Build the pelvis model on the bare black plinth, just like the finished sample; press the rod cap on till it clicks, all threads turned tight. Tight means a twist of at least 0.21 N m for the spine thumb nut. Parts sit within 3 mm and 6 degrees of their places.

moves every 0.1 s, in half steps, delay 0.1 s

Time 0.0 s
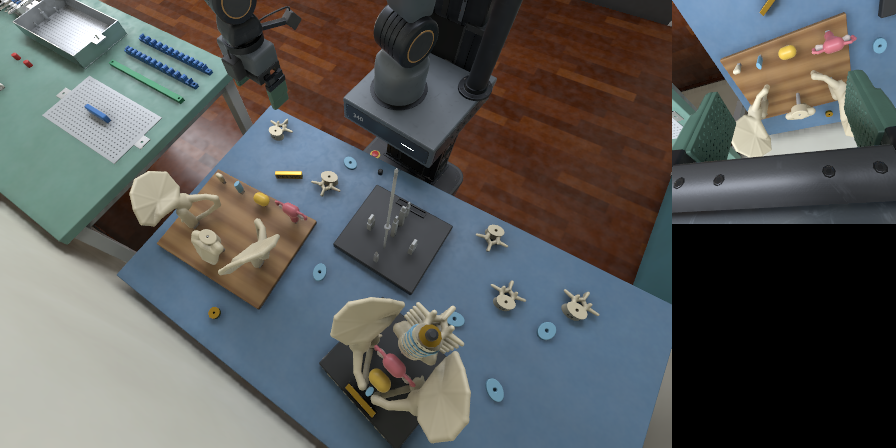C566 R453630379500600499576499435094e522564426

hold
R500496500
R500484500e500484500
R500470500e500468500
R500458500e500460500
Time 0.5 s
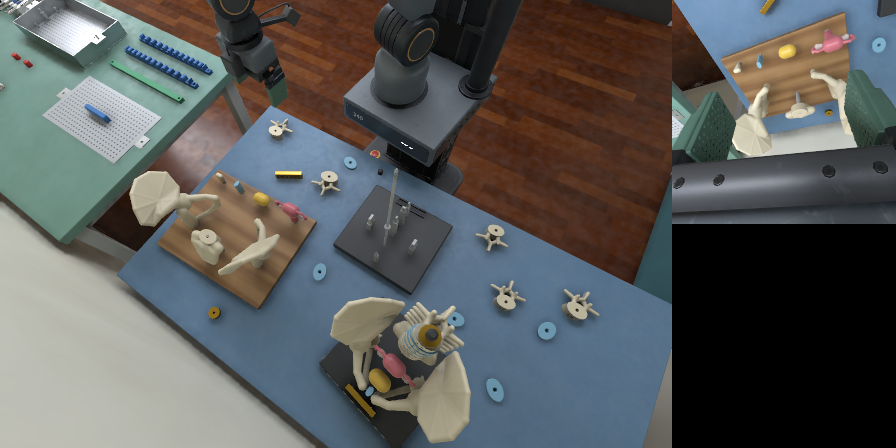C566 R453628379500600499576499435094e522563426

R500448500e501460501
R500452500e501460501
R500460500e500460500
R500462500e500460500
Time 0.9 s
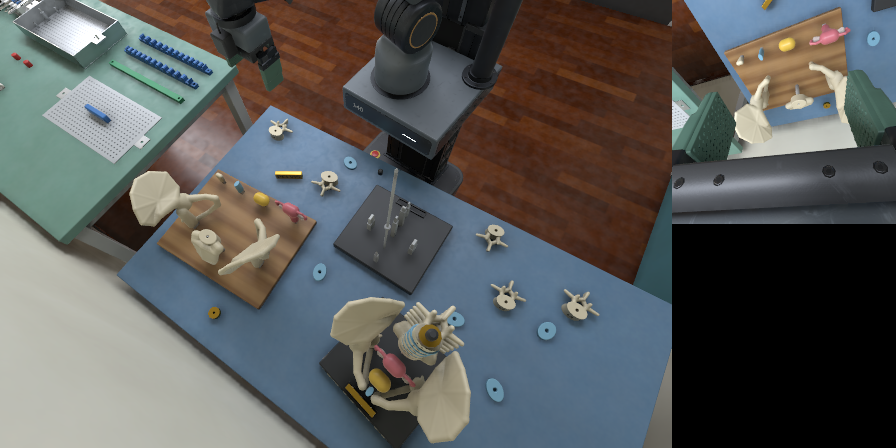C566 R453617379500600499576499435094e523554426

R500462500e500460500
R500460500e500460500
R500460500e500460500
R500462500e500460500
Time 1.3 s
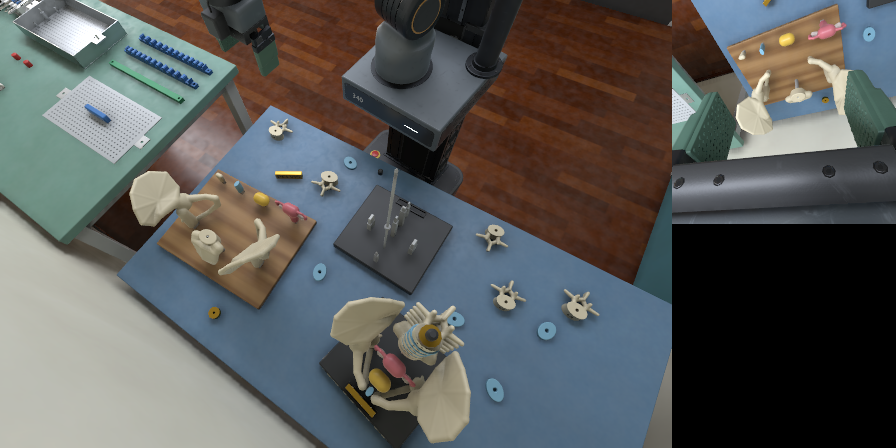C566 R453609379500600499576499435094e523546426

R500462500e500460500
R500466500e499460499
R500478500e499466499
Re499482499
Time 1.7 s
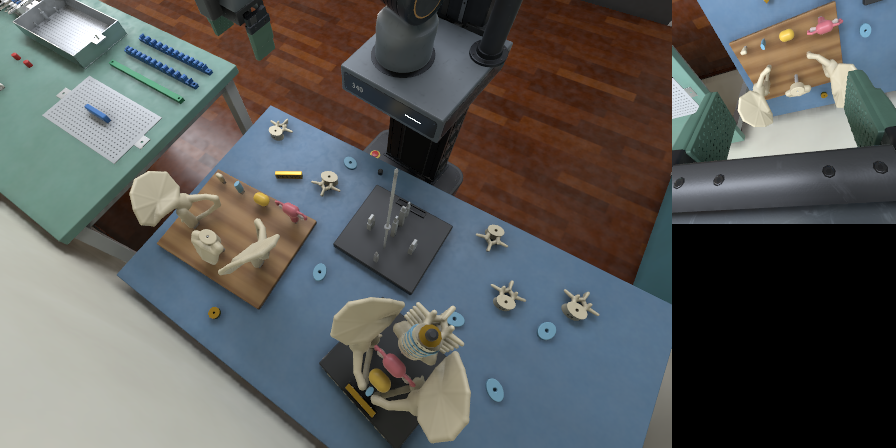C566 R453601379500600499576499435094e523537426

R500498500
hold
hold
hold
R496522502502506494460
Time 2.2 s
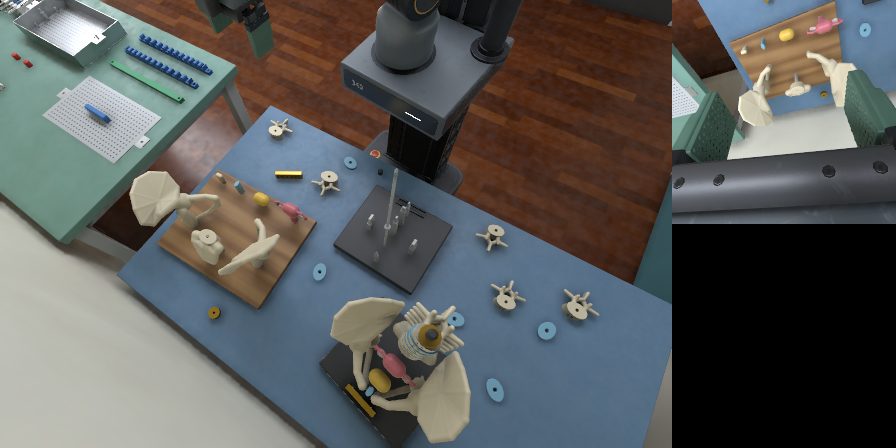C566 R453601379500600499576499435094e522535426

R493550502505512488460
R487584502509518481460
R486606504510524477500
R486622504511528475460
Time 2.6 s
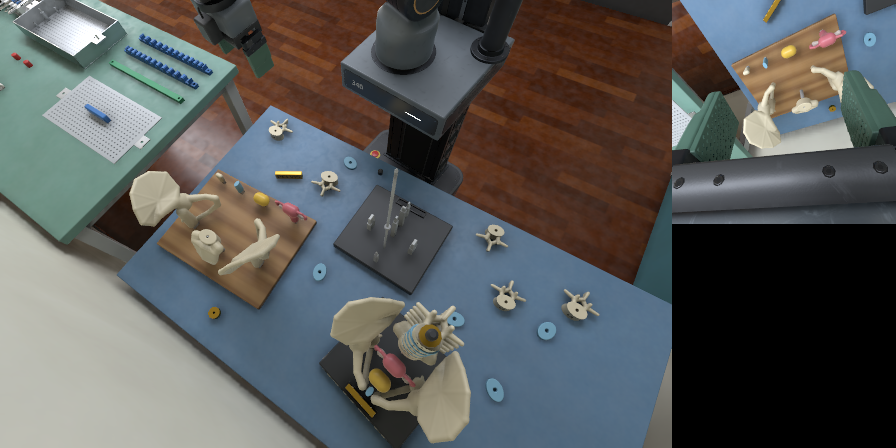C566 R452614379511599504568495427085e516536422

R488624505511528475460
R489626506513530477460
R489628506511530478466
R491626508510530480500
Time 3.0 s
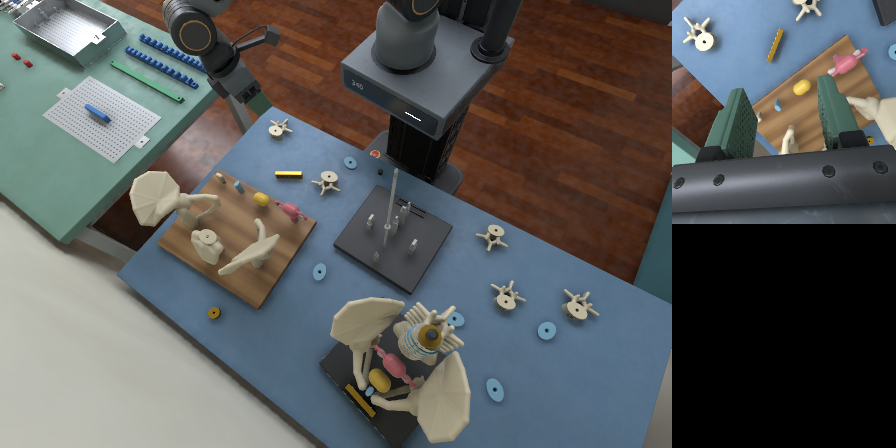C566 R449642381531595508549491413049e497544412

R493624507510530482500
R495626509509530484500
R496626507509530484500
R496626510508530485500
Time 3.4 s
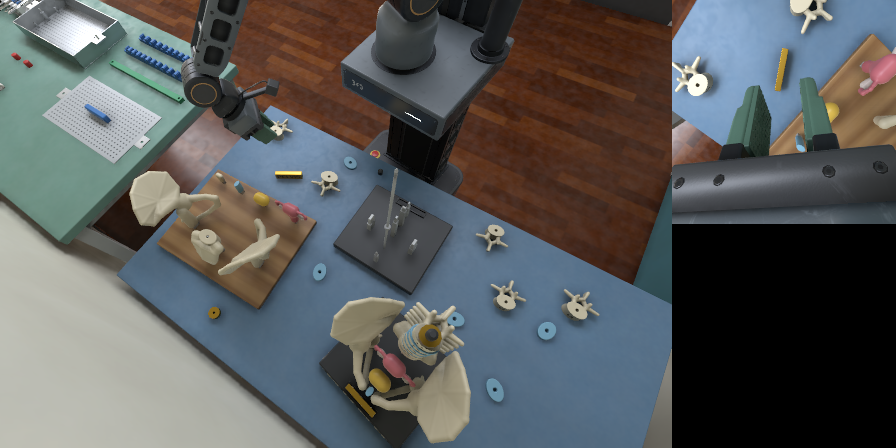C566 R448670382546588506527493404028e478560406

R498624509508530488500
R499618510508530491500
R501606508507528493500
R501582508505522494500
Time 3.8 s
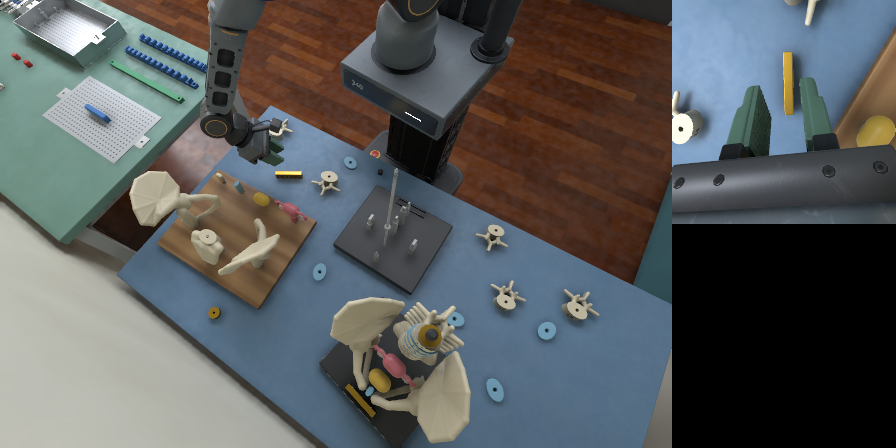C566 R448697384556583500503498400028e464581403

R499552504503514497500
R499526501
hold
hold
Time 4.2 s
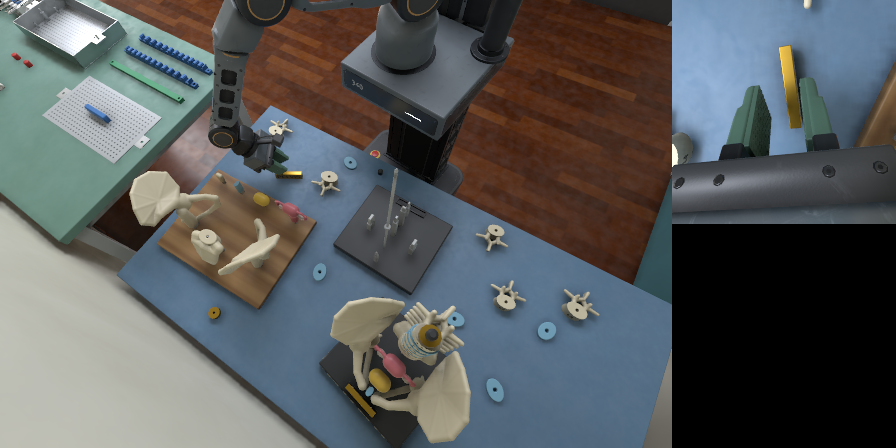C566 R448707385558582497495500400028e459593404

hold
R496518496
R491536492
R494538495
R497530497
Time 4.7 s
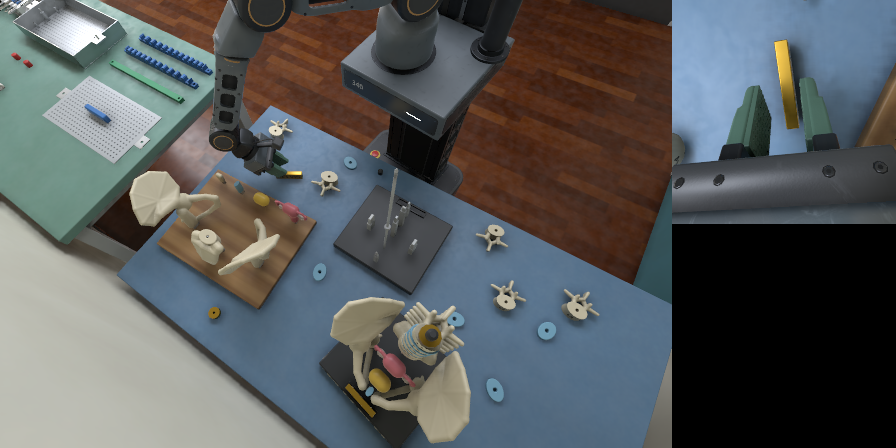C566 R447710384557582497495500400028e459597403

R500516500
R500506500
hold
hold
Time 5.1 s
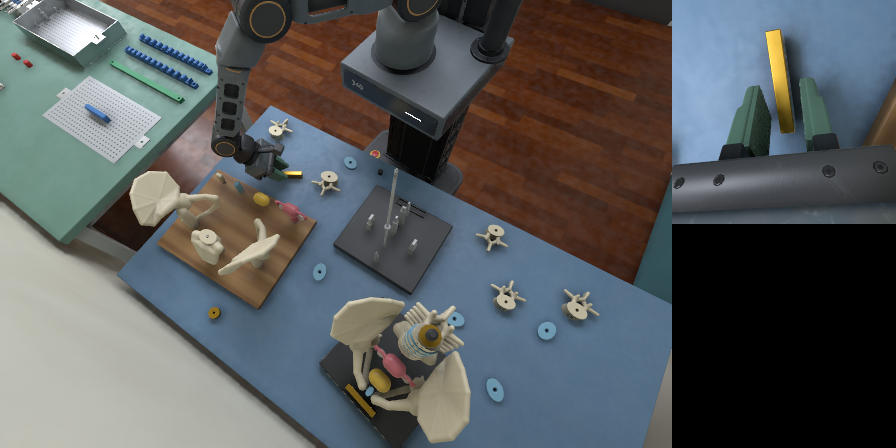C566 R446715384557582497495500400028e458601403

R500498500500500500472
hold
hold
hold
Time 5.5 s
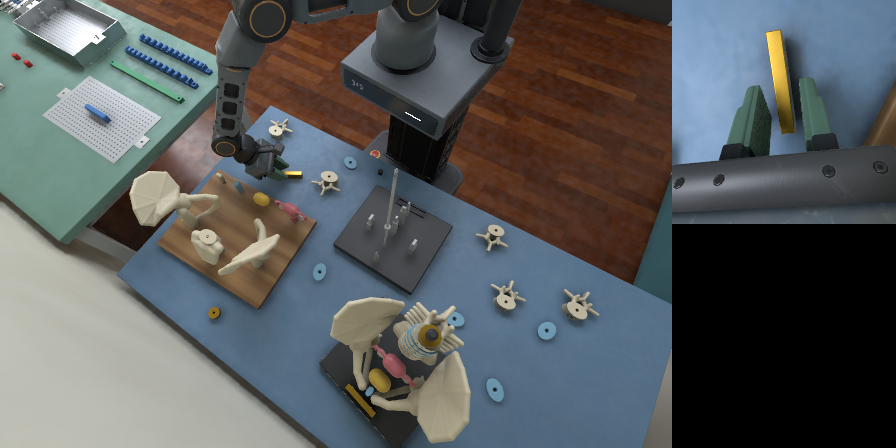C566 R446714384557582497495500400023e458601403

hold
hold
R500498500
R500480500
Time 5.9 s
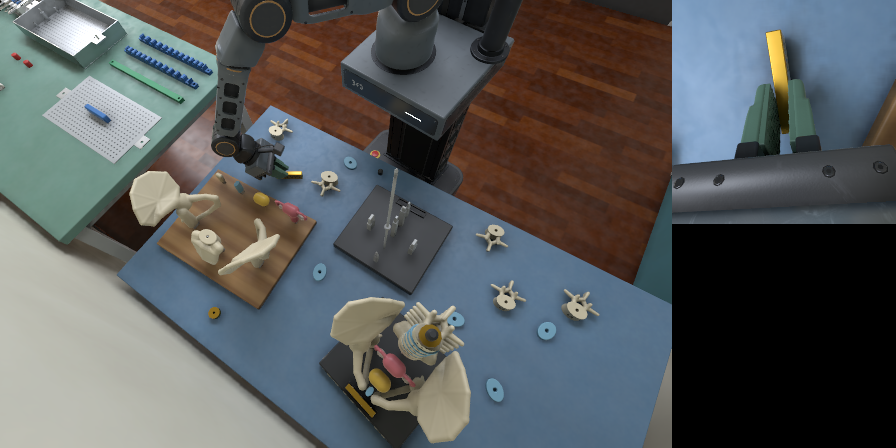C566 R446714384557582497495500400012e458601403

R504456498500496500500
R526436491501478501500
R553430485504458501500
R581440478506438502500
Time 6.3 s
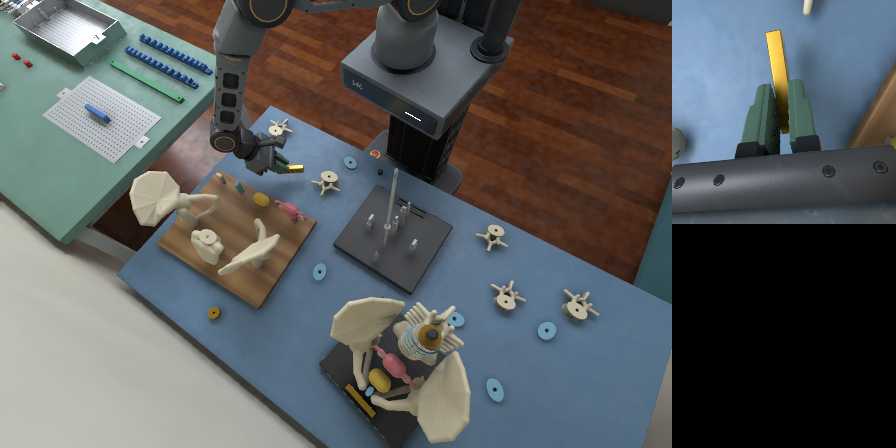C566 R450704383556583504506501400012e461593401

R602456473504422501500
R614464468503416500500
R618464466503418500500
R617464467499424501500
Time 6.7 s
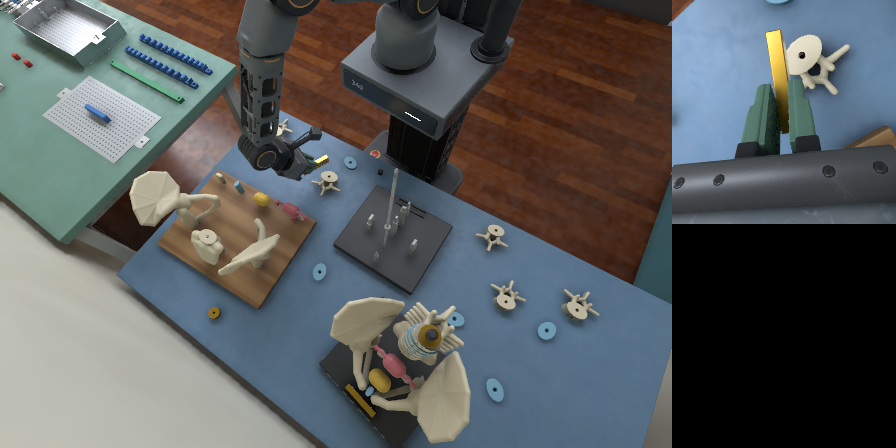C566 R473695377543583536559504420012e476578387

R619466469496426504500
R620468473493424505500
R620468476489420506500
R620468473483418501500
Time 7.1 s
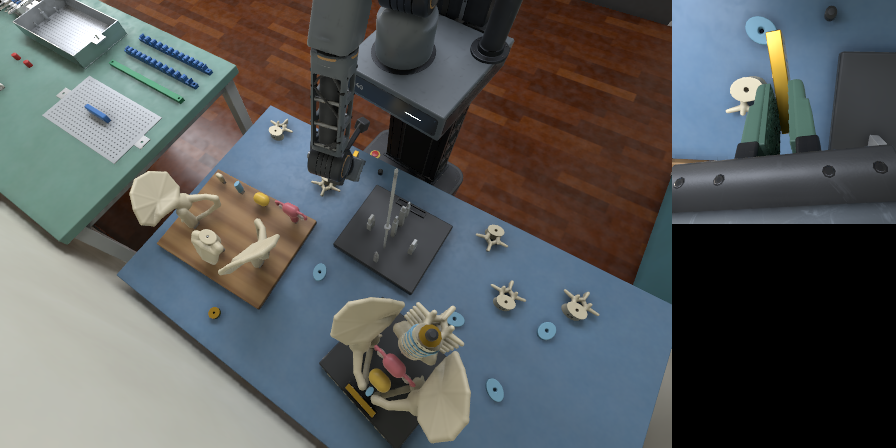C566 R502687370509587549596506473012e508564374

R620472464484420494500
R616478448491424486500
R608490433499428486500
R601512432508424494500
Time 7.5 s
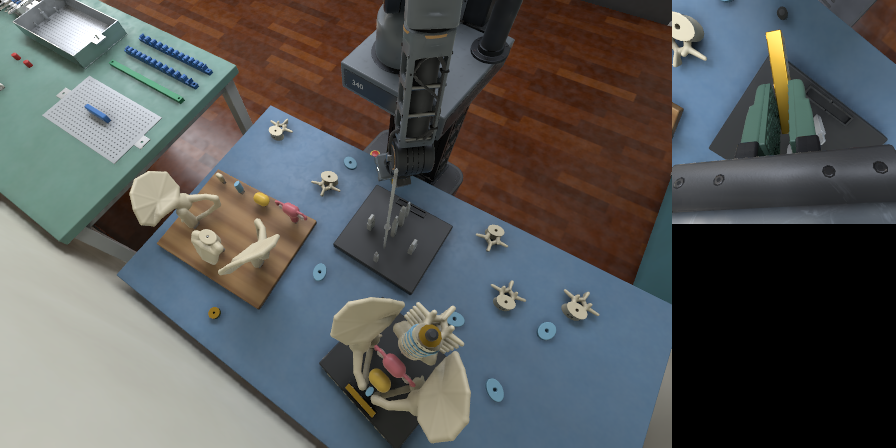C566 R524682362490590542597500524012e527559374

R593536441514422505500
R560568457514430515500
R524588473509442516500
R498580487508460512500
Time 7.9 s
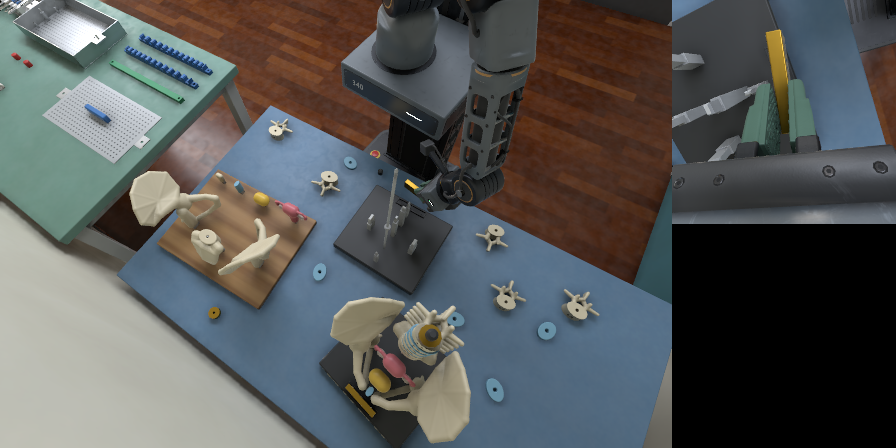C566 R540693351463585538570499572012e547570367

R490556496505476507500
R490530499500488503500
hold
hold
